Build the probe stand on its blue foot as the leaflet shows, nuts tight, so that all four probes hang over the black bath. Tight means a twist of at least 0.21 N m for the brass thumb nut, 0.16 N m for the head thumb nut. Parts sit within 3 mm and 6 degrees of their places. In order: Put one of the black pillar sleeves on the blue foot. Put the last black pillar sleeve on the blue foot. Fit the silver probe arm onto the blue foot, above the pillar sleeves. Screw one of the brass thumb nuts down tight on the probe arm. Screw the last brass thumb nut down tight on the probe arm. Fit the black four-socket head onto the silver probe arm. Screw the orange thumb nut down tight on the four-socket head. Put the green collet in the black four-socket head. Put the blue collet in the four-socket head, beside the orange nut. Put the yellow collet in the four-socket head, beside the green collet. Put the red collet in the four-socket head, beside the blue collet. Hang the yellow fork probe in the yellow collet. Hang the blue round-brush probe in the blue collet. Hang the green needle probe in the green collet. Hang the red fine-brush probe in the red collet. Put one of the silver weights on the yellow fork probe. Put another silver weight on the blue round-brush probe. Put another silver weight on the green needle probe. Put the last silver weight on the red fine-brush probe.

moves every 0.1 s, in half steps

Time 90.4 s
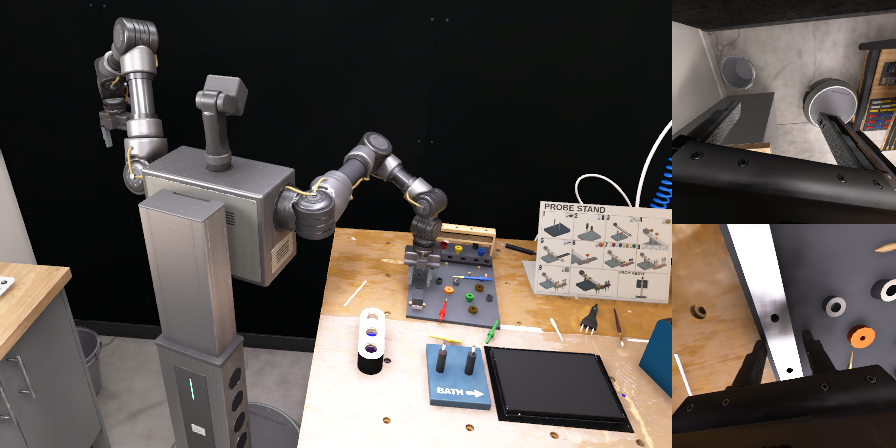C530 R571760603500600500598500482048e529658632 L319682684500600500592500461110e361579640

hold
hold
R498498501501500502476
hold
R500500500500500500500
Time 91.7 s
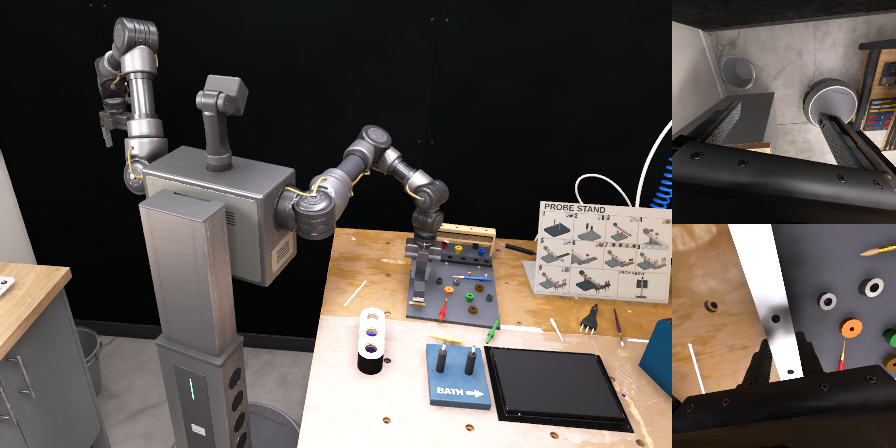C530 R571751603500600500598500482032e528652632 L319682684500600500592500461110e361579640

R500476500
hold
hold
hold
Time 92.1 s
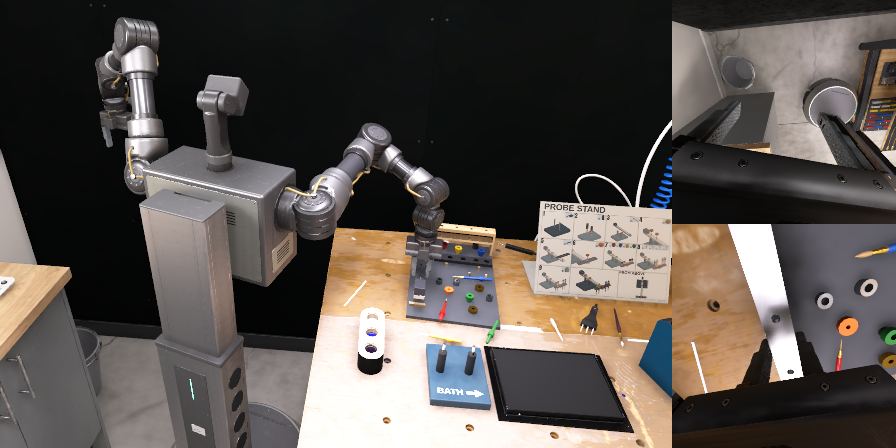C530 R571750603499600500598501482032e527651632 L319682684500600500592500461110e361579640

hold
hold
hold
R497492500
hold
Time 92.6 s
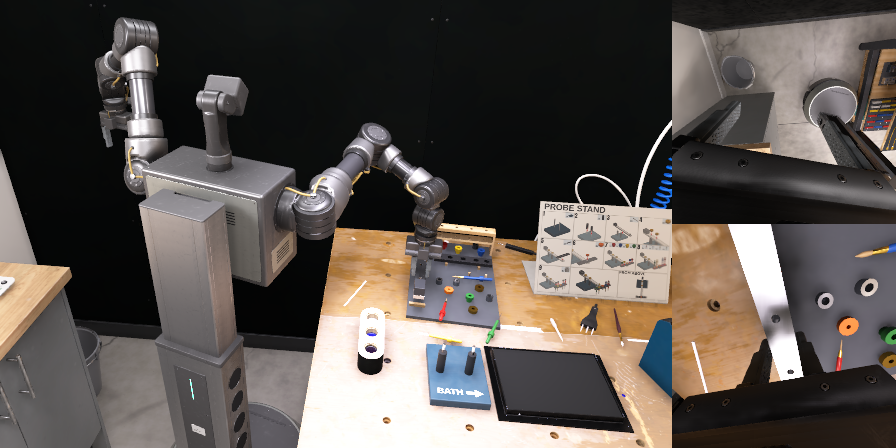C530 R571750603499600500598501482032e527651632 L319682684500600500592500461110e361579640

hold
hold
R497474500
R499452498
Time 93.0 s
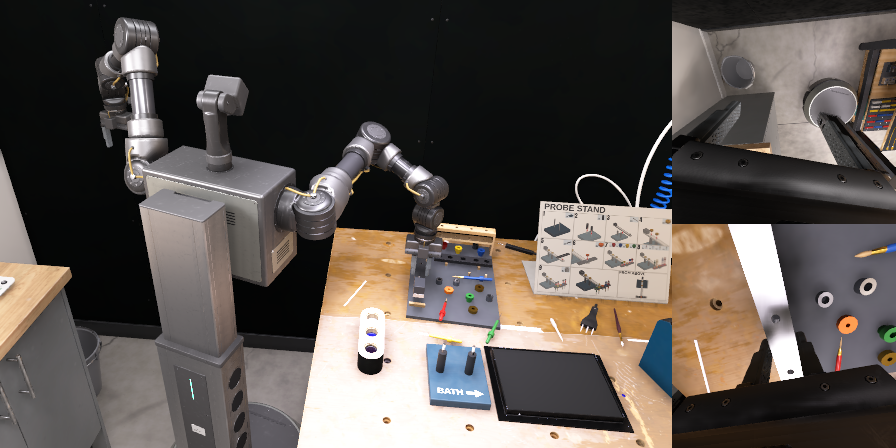C530 R571748603499600500598501482032e527650632 L319682684500600500592500461110e361579640

R500420497502500499500
R500406487502504499500e490426488
R502422453502520499500e513434475
R506454415500540500500e545458464
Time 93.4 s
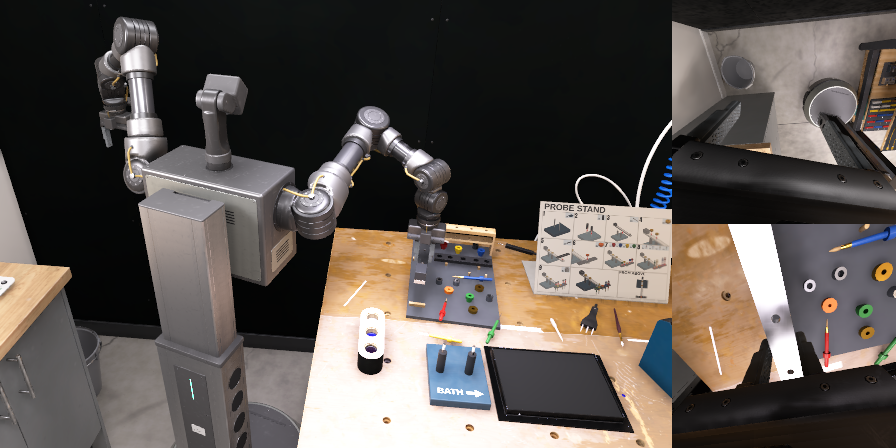C530 R571733597500600501596500473032e526637630 L319682684500600500592500461110e361579640

R513478389500550500500e569476454
R516488381500552500500e579486448
R513492380498552501500e583490440
R510490383498552501500e582490432
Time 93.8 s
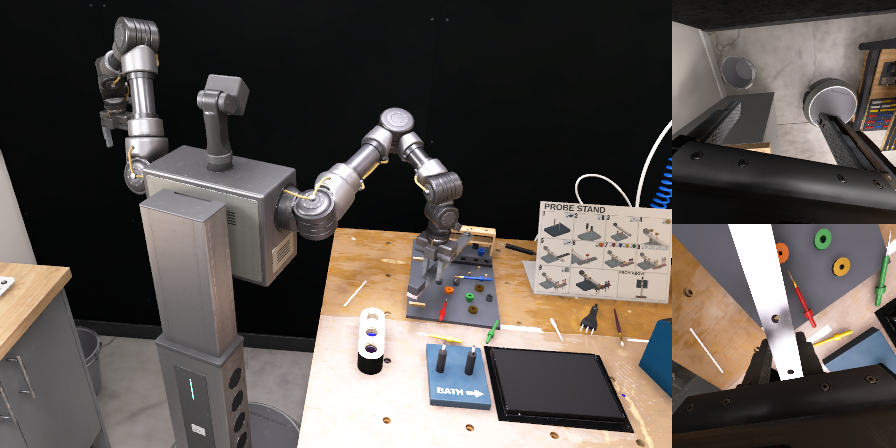C530 R575731572500600501579501438032e542634619 L320681684500600500592500461110e361579640

R509486384500550500500e581490425
R509488384500550500500e579492417
R512488382500552500500e575492412
R513490383500550500500e568494407
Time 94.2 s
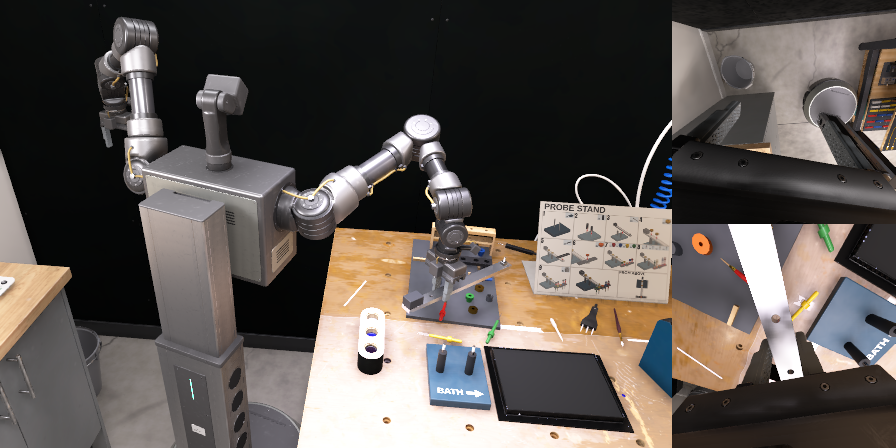C530 R577730548500600501550501413032e559633602 L319682684500600500592500461110e360579640

R512490382497550500500e560494401
R510490383498550501500e555496398
R510488386500550500500e548498396
R511488387500550497500e541500394
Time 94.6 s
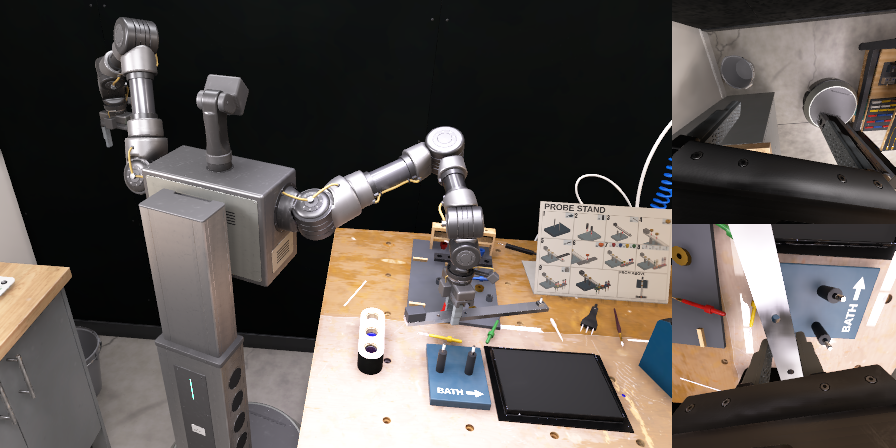C530 R580729523499600501514501401032e572633580 L319682684500600500592500461110e360579640

R511490396499546498500e531502405
R508494411499538498500e522504415
R504508446499522498500e514510446
R500520479e509516474
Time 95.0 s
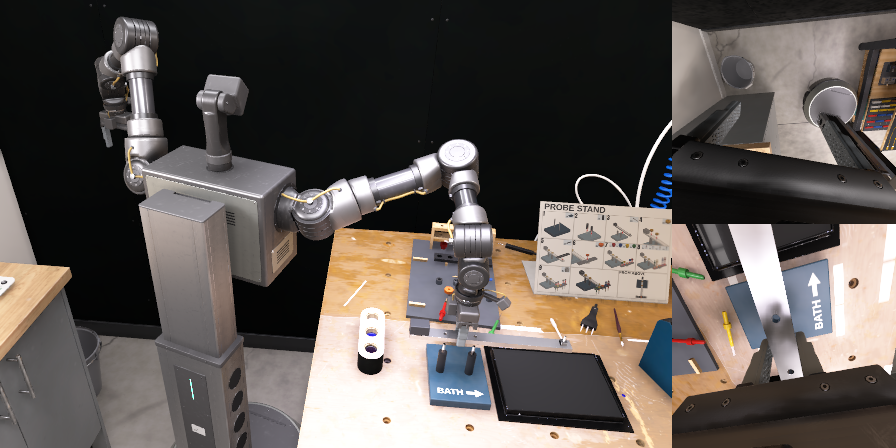C530 R581731507500600501490501401032e577634562 L319681683500600500592500461110e361579640

R500514500e505512496
Re500502500
hold
hold
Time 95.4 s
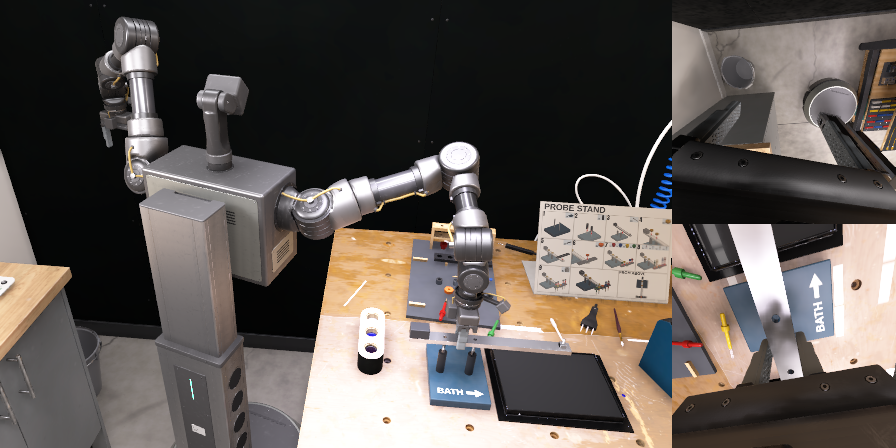C530 R582733508500600501490501400032e578636562 L319682684500600500592500461110e361579640

R497504500
R498514501499500498500
R498518501
R498516501
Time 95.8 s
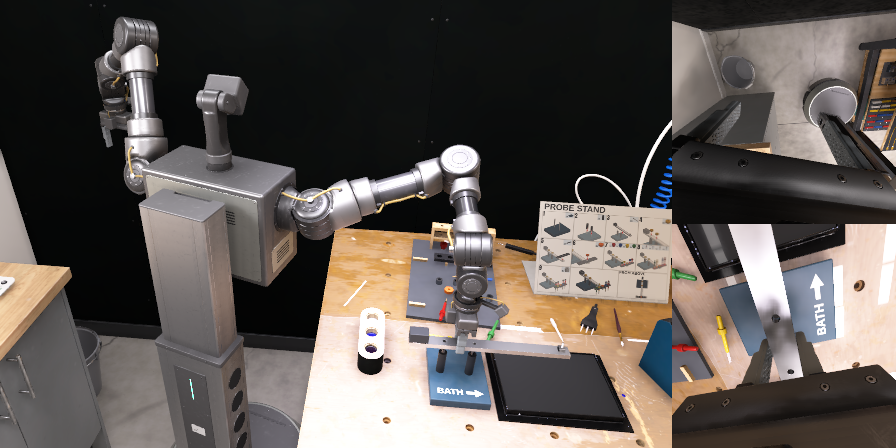C530 R582737508500600500490500400032e578638561 L319682684500600500592500461110e361579640

R497516500
R497516500
R497516503
R497514503
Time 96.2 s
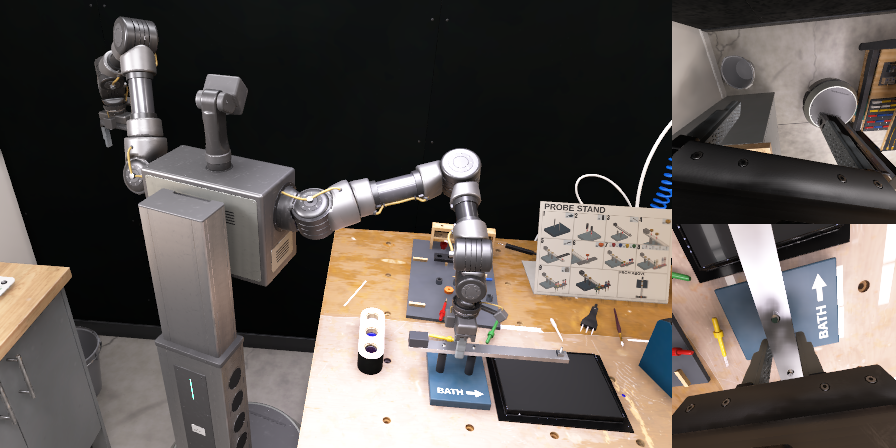C530 R582740507501600500490500400032e579640560 L319682684500600500592500461110e361579640

R497516503
hold
hold
hold
R496508501
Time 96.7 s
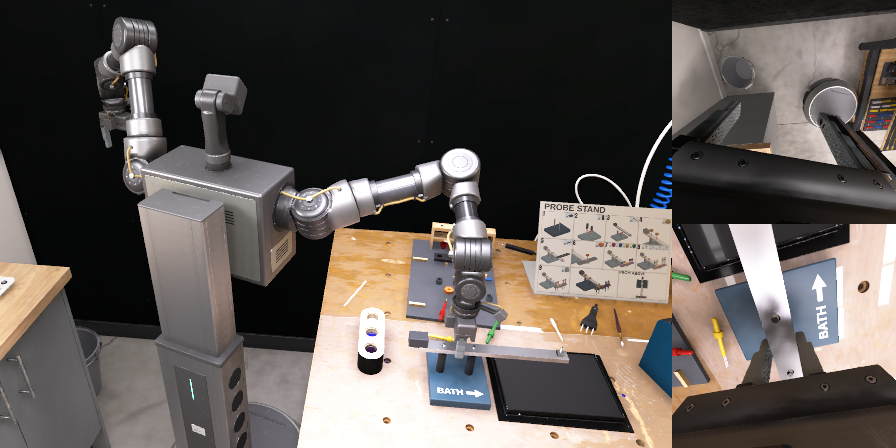C530 R582740507501600500491500400032e579640560 L319682684500600500592500461110e360579640

R494500500
R493500498
hold
hold
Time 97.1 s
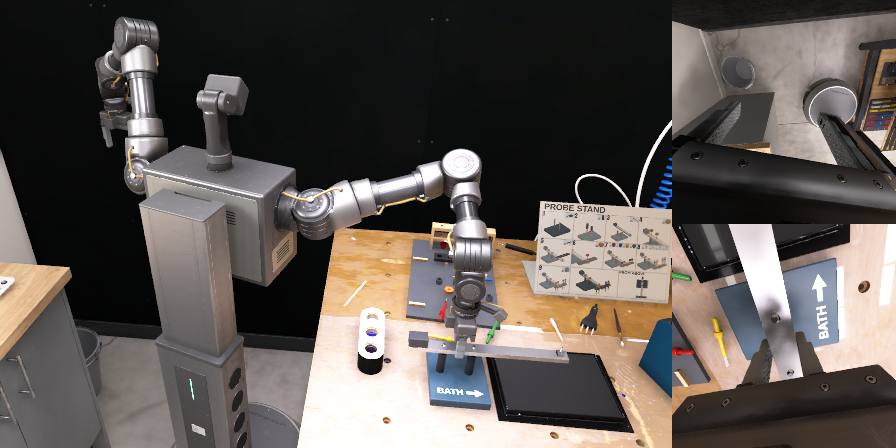C530 R582740507501600500491500400032e579640560 L319682684500600500592500461110e361579640

R495500497
R496500498
hold
R497500500
R496500501
hold
R494502502
R493502501
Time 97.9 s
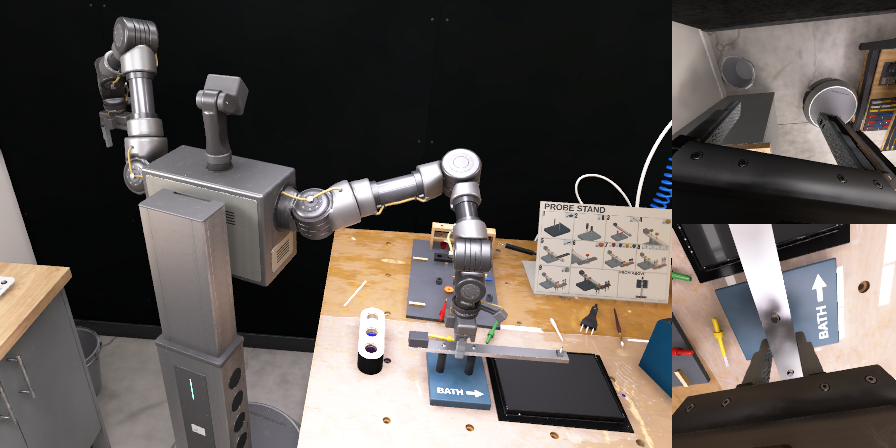C530 R582740507501600500491500400032e579640560 L319682684500600500592500461110e361579640

hold
R492502499
hold
R493506498
R494512500
R494516500
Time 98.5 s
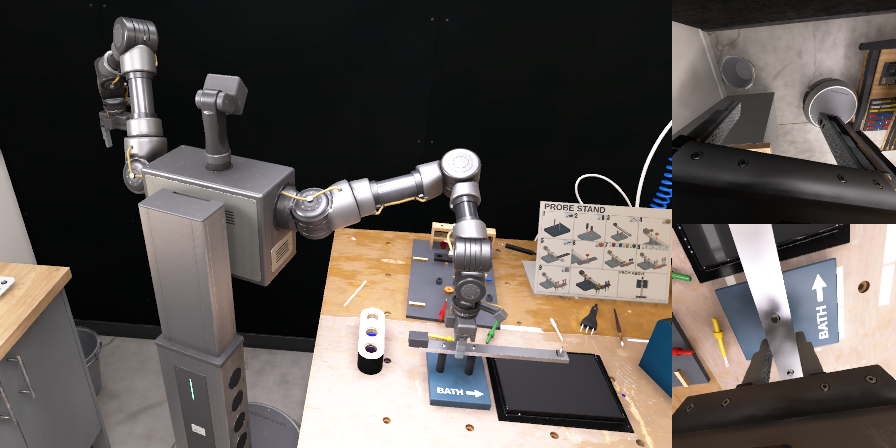C530 R582740507501600500491500400032e579640560 L319682684500600500592500461110e361579640

R494520500
R494522500
hold
hold
R496510501
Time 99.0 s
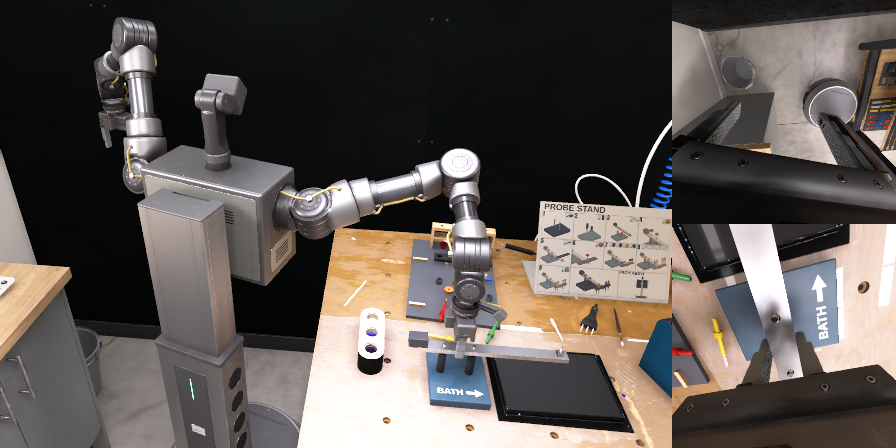C530 R582740507502600500491500400032e579640560 L319682684500600500592500461110e360579640

R496500501
hold
R494500502
R493500501
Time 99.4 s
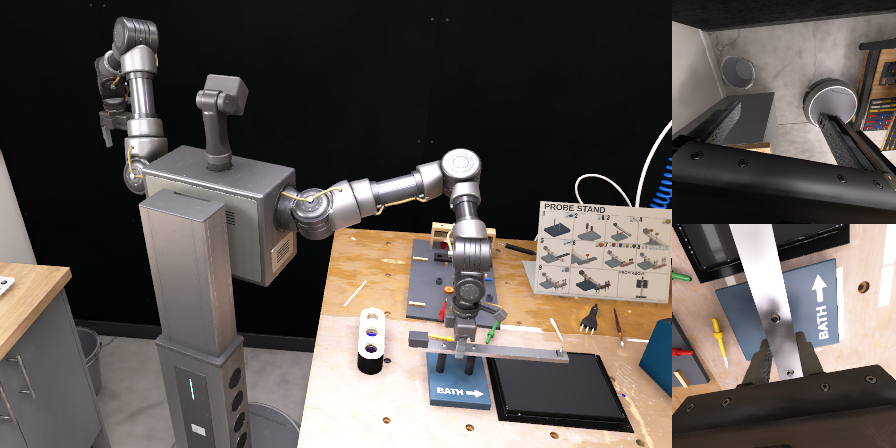C530 R582740507502600500491500400032e579640560 L319682684500600500592500461110e361579640

R494500500
R496500498
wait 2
R499500498
R498500501
hold
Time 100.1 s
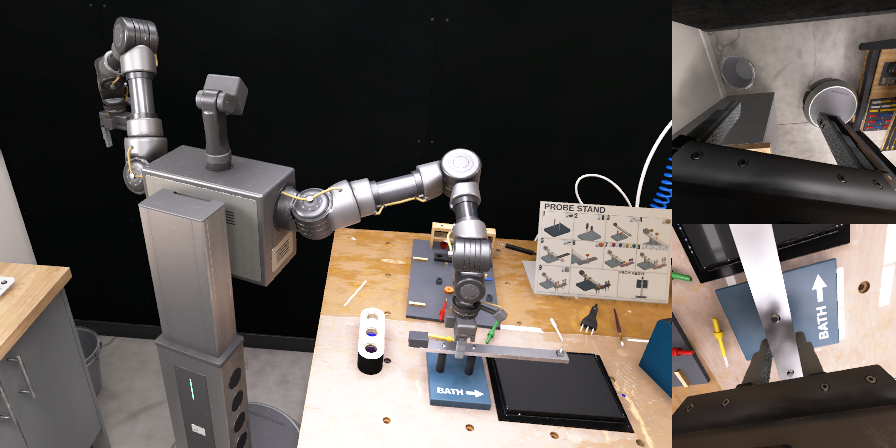C530 R582740507502600500491500400032e579640560 L319682684500600500592500461110e361579640

R497502503
hold
R494502502
hold
R496506501
R496512501
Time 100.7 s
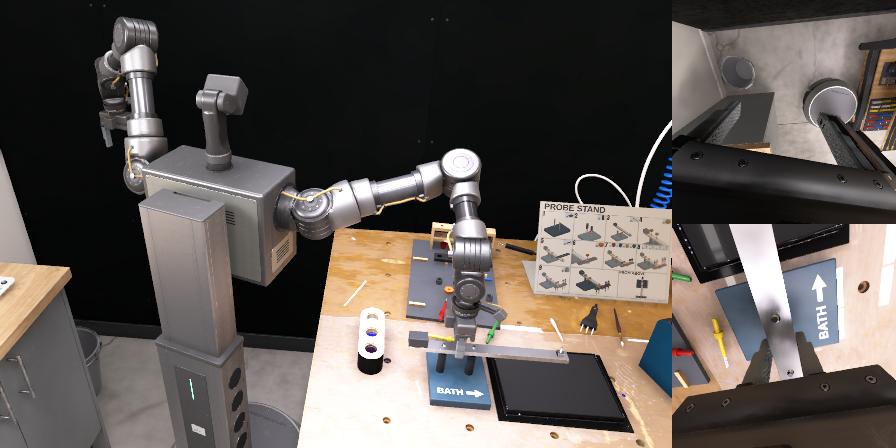C530 R582740507502600500490500400032e579640560 L319682684500600500592500461110e361579640

R496516501
R496520501
R496522501
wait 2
R496510501
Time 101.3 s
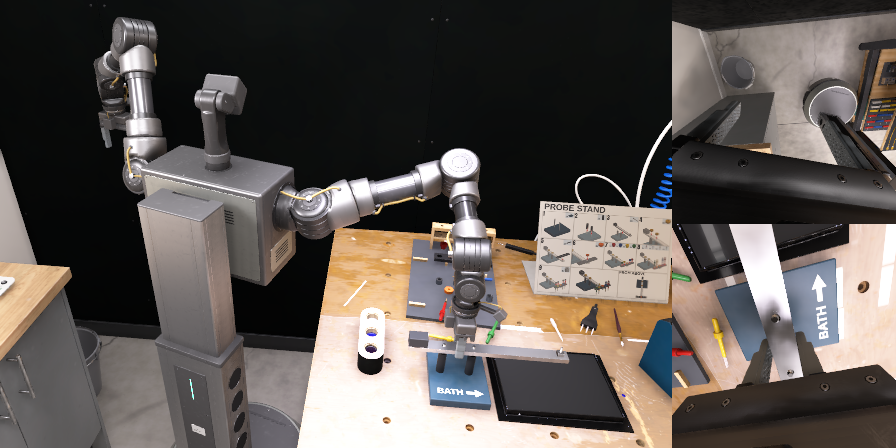C530 R582740507502600499490500400032e579640560 L318682684500600500592500461110e360579640

R496502501
R494500502
R495500504500498503500
R494500502
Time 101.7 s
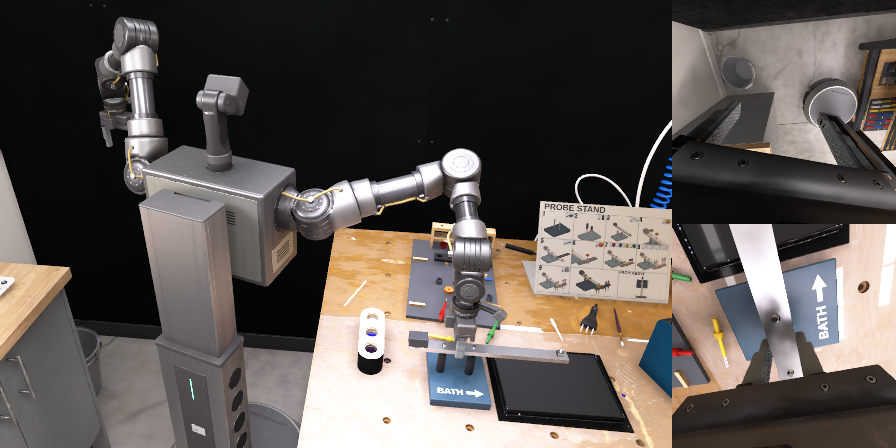C530 R582740507502600499491500400032e579640561 L319682683500600500592500461110e361579640

R491500502
hold
R492500499
hold
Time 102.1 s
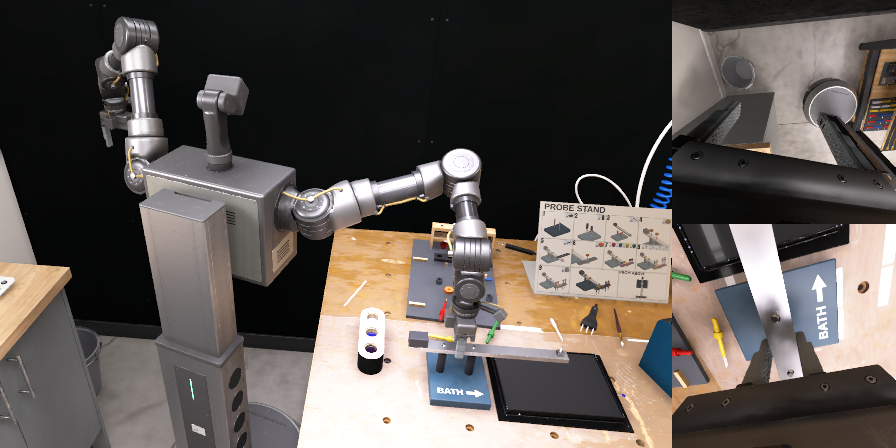C530 R582740507502600499491500400032e579640561 L319681684500600500592500461110e361579640

R493502498
R495502497
R496502498
R497502500
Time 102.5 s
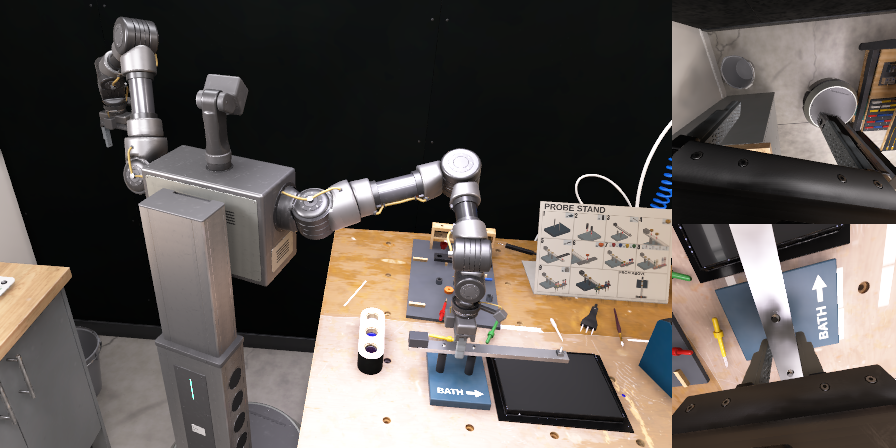C530 R582740507502600500491500400032e579640560 L319682684500600500592500461110e360579640

hold
R497502503
R495502504
R494506502
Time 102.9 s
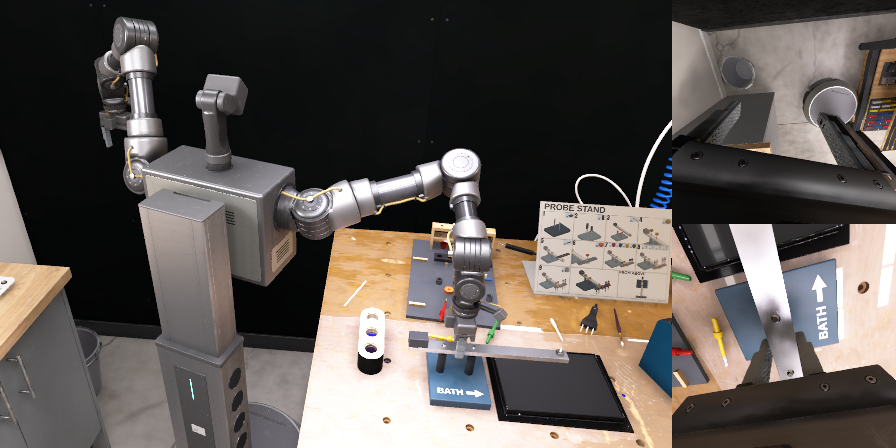C530 R582740507501600499491499400032e579640561 L319682684500600500592500461110e361579640

R494512500
R494516500
R494520500
hold
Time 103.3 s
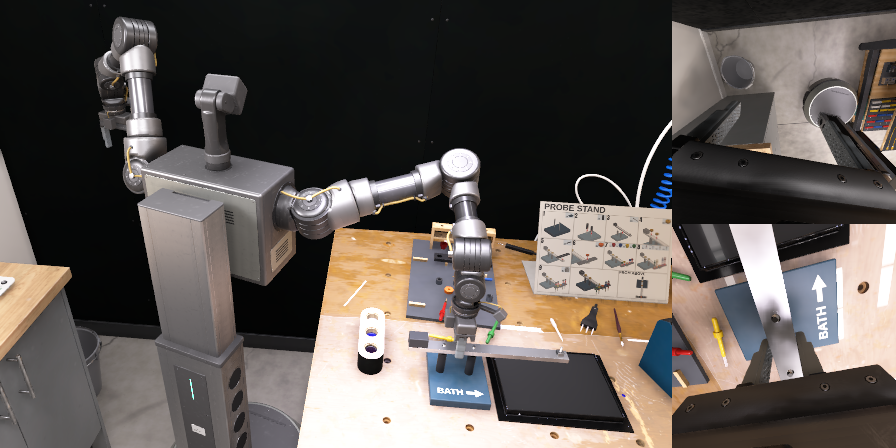C530 R582740507501600499491499400032e579640560 L319682684500600500592500461110e360579640

hold
R496510501
R496500501501502502500
R498500501
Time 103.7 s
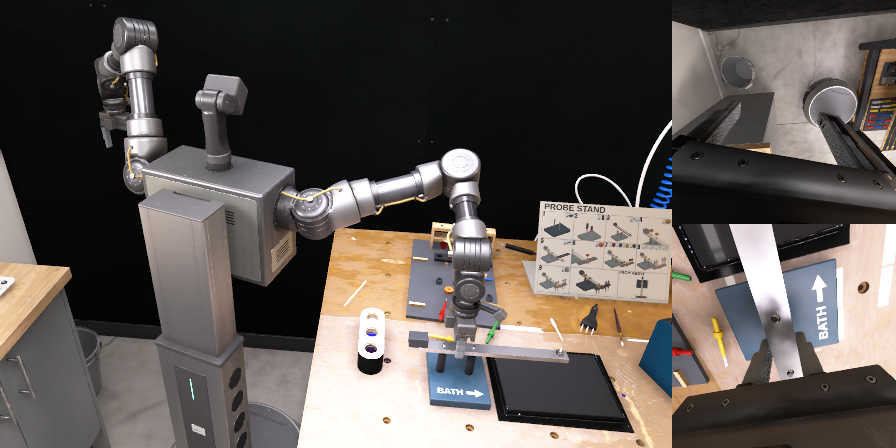C530 R582740507502600500491500400032e579640560 L319682684500600500592500461110e361579640

R498500501500502503500
R498500501
R497500503
R495500504
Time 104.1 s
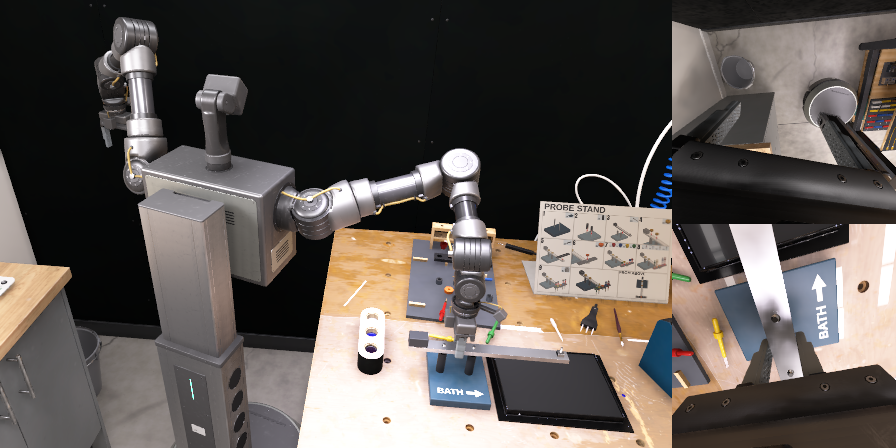C530 R582740507501600499490499400032e579640561 L319682684500600500592500461110e361579640

R494500502
R493500501
R492500499
R493502498
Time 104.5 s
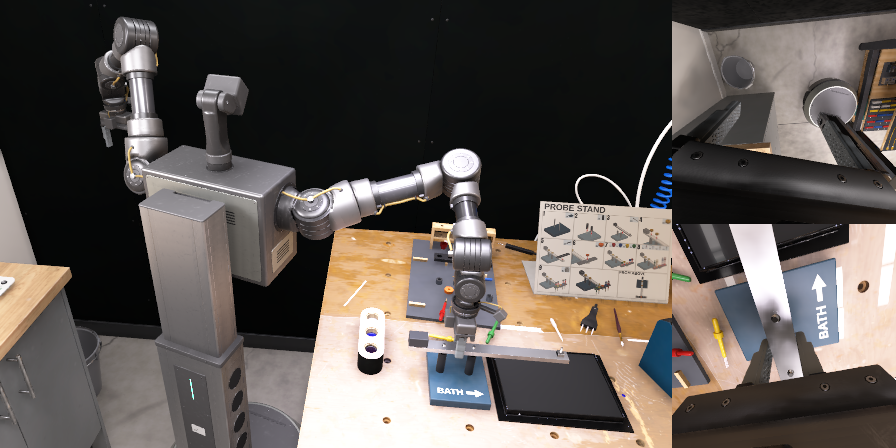C530 R582740507501600499490499400032e579640561 L319682684500600500592500461110e361579640

R495502497
R497502497
R499502498
R500502500
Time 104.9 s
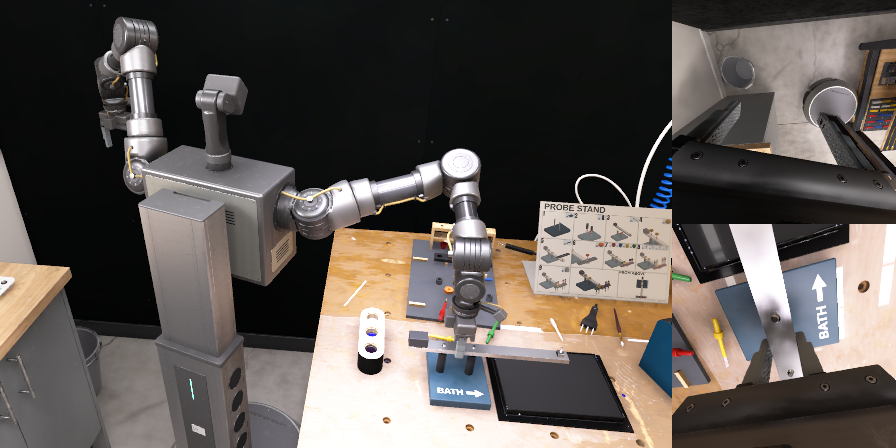C530 R582740507501600500490500400032e579640560 L319682684500600500592500461110e360579640

hold
R498506501
R496512501
R496516501
R496520501
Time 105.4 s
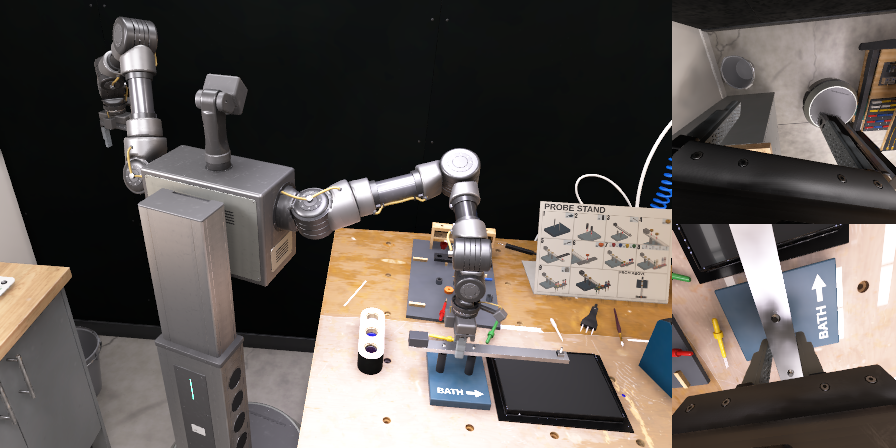C530 R582740507501600499490499400032e579640561 L319682684500600500592500461110e361579640

hold
R496522501
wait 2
R496510501
R496500501
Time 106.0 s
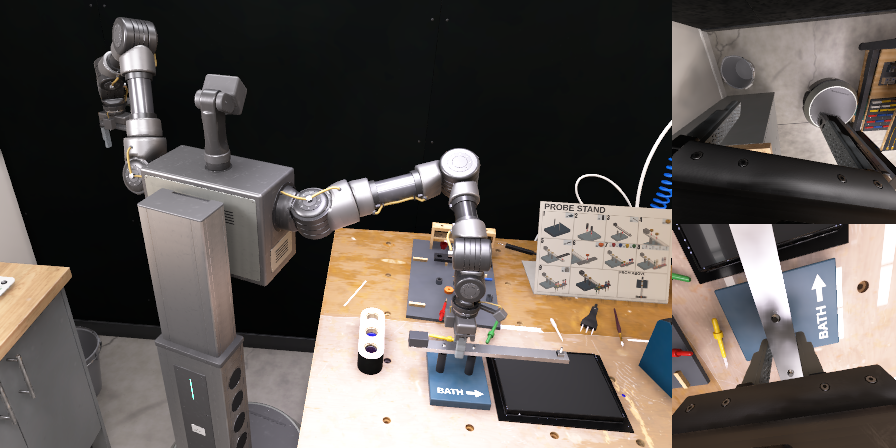C530 R582740507501600499490499400032e579640561 L319682684500600500592500461110e360579640

R494500500
R495500497501498502500
R496500498
R497500500
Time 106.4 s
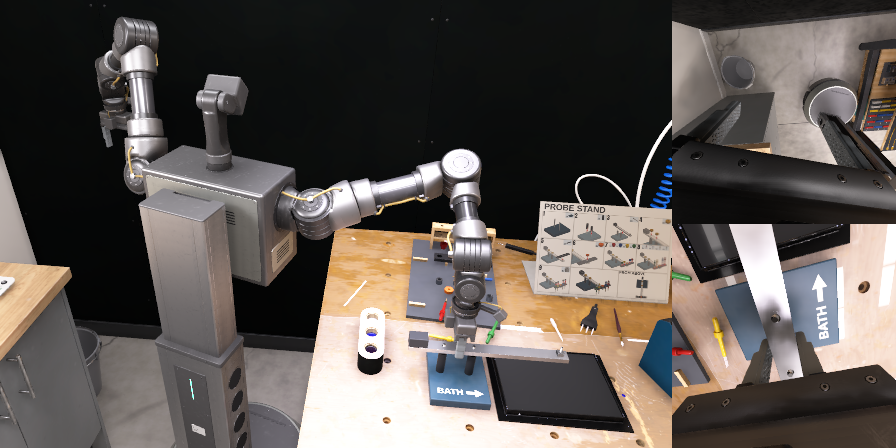C530 R582740507501600500491500400032e579640560 L319682684500600500592500461110e361579640

R498500501
R498500504
R497500505
hold
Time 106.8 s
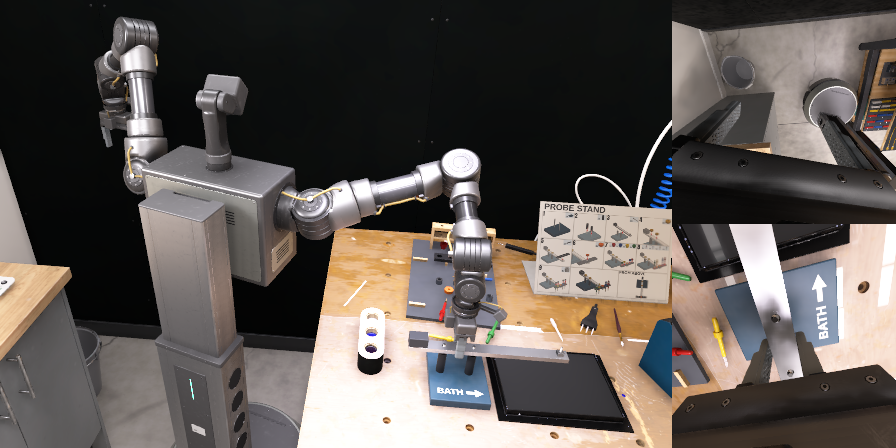C530 R582740507501600499491500400032e579640561 L319682683500600500592500461110e361579640

R493502504
hold
R491502502 L497502500
hold
R492502499
R493502498
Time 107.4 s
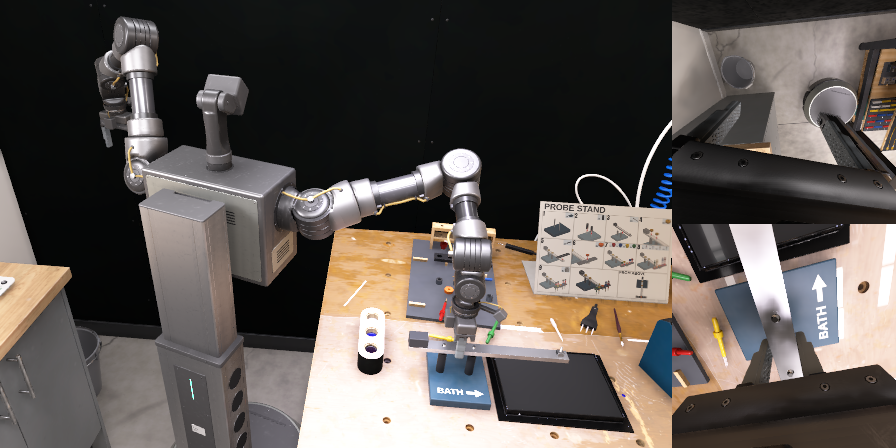C530 R582740507501600500491500400032e579640561 L319682683500600500592500461110e360579640

R494508500 L498500501
R494512502500500503500 L498500501
R494516502
R494520502
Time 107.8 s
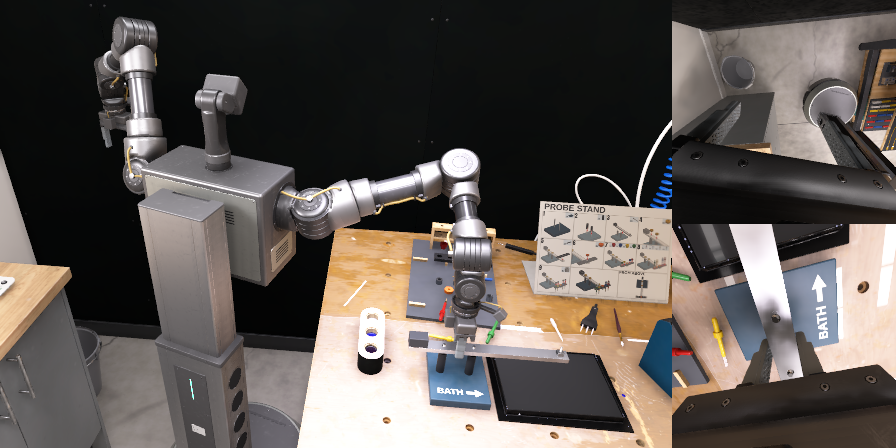C530 R582740507501600499491499400032e579640561 L319682684500600500592500461110e361579640

R494522502
hold
hold
hold
R496510501
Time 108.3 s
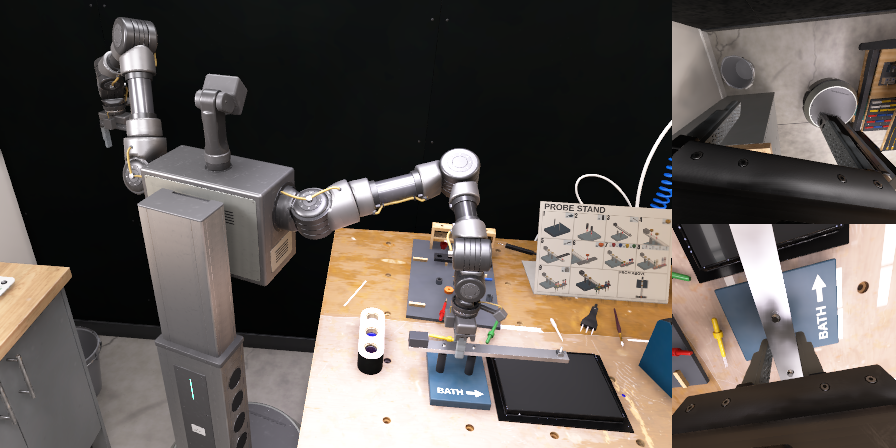C530 R582740507501600499491499400032e579640561 L319682684500600500592500461110e361579640

R494500500
hold
R492500499500502503500
R493500498
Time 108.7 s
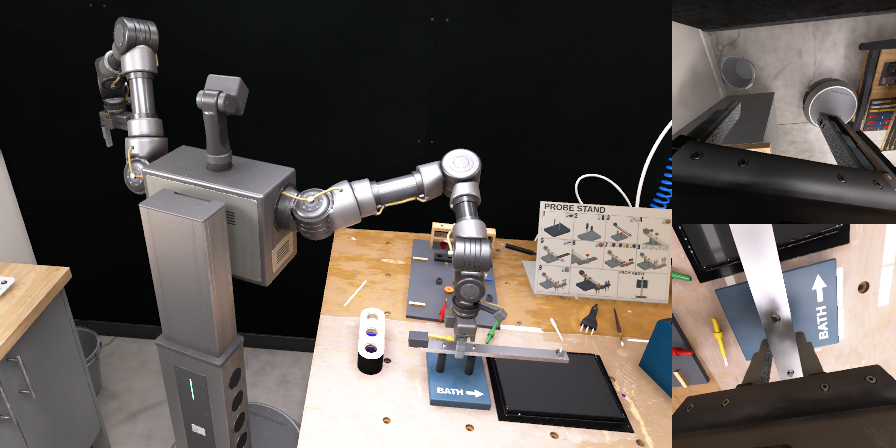C530 R582740507501600499491499400032e579640561 L319682684500600500592500461110e361579640

R495500497
R496500495
R497500497
R499500498
R500500500
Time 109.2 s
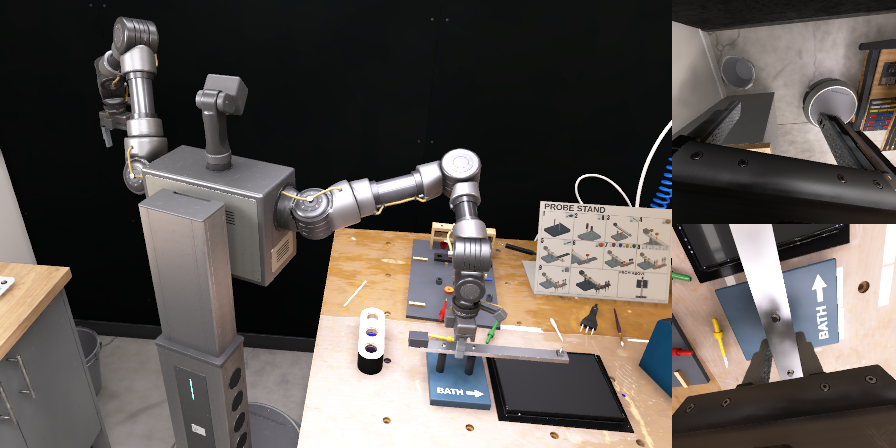C530 R582740507501600500491500400032e579640561 L319682684500600500592500461110e361579640

R500502503
R498502504
R495502504
R494502502
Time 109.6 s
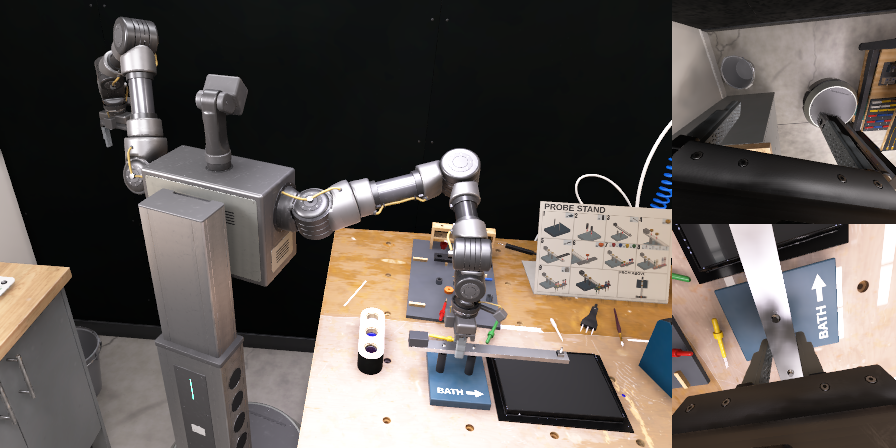C530 R582740508501600499490499400032e579640561 L319682684500600500592500461110e361579640

R493502501
R492502499 L497502500
R493506501
R494512500
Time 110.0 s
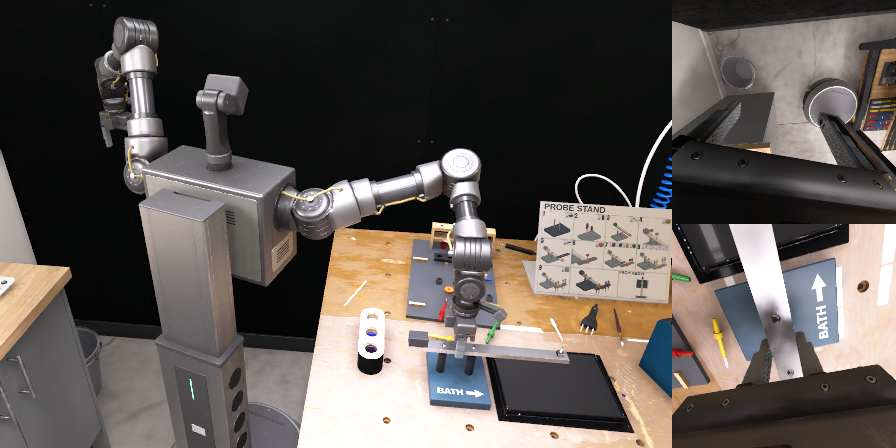C530 R582740508501600499490499400032e579640561 L319682684500600500592500461110e361579640

R494516500
R494520500
hold
R496522501
hold
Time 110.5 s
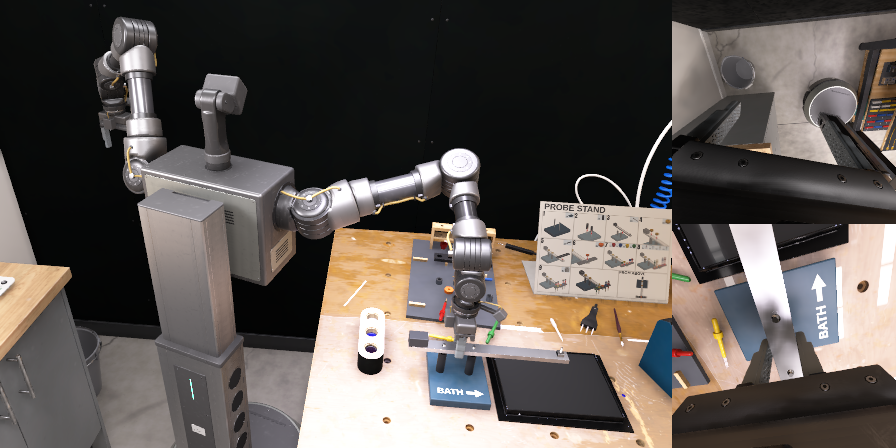C530 R582740508501600499490499400032e579640561 L318682684500600500592500461110e360579640

L504496499
R496520501
R496512501501498502500
R496502501
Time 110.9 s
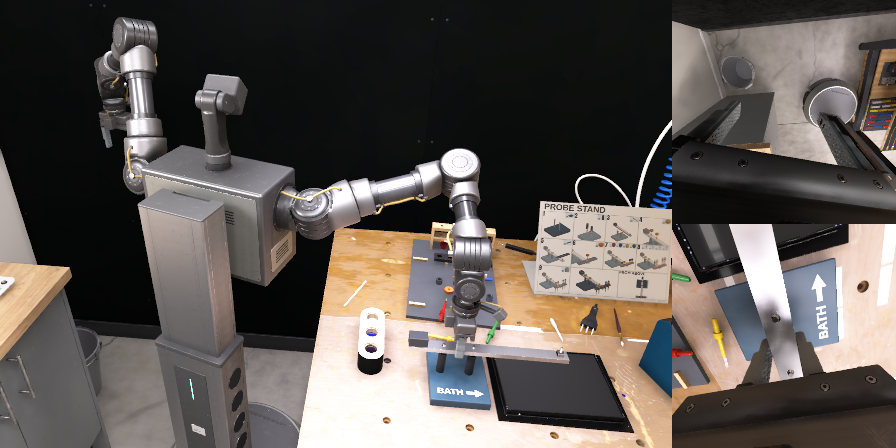C530 R582740508501600499490499400032e579640561 L319682684500600500592500461110e361579640

R496494501
R496488501
hold
R496488501
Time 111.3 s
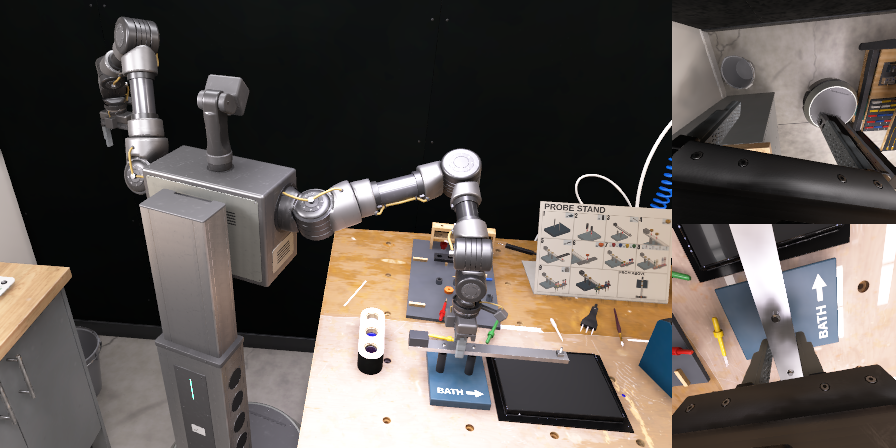C530 R582740508500600500491500400032e579640561 L320681684500600500592500461110e361579640

hold
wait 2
R497494500
R497496500
R497498500
